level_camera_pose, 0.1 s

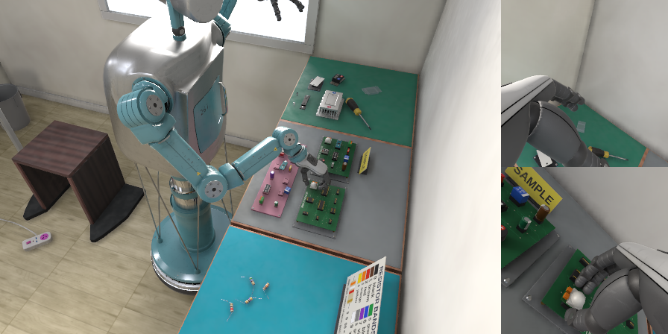R 217 996 890, 4 100 -2, 94 -4 -34, 31, tips 15 24 124, 24 70 125, 7 70 125. L 145 622 1414, 57 57 -60, -75 5 -66, 96, tips 15 12 123, 21 -106 124, 4 -106 125. Base. Camera 1020, 0 72 70, 100 0 0
R554749473504600498594496466031t500500500i500500500m500500500 L536656603557557440425505434096t500500500i500500500m500500500 B500500500

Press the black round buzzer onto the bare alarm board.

R554748473504600498594496466031i500501500
